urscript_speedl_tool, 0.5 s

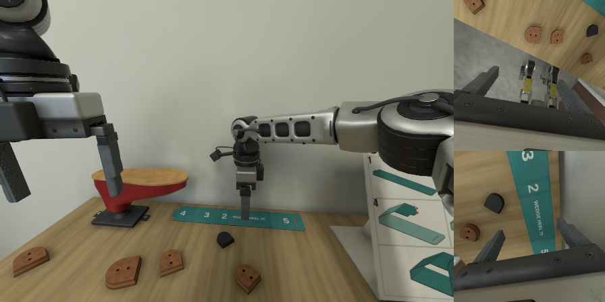R 51 299 427, 1 100 0, 9 -1 100, 98. L -212 124 208, 0 100 0, 99 0 10, 110. Base. Camera 373, 0 33 95, 100 0 0

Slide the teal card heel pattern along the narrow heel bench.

speedl(in_tool([0.003, 0.002, 0.005, 0.01, 0.01, 0.02]), a=5) # right
rq_move(28) # right
speedl(in_tool([0.000, 0.000, 0.000, 0.00, 0.00, 0.00]), a=5) # left
rq_move(0) # left
set_base([0.000, 0.000, 0.000])
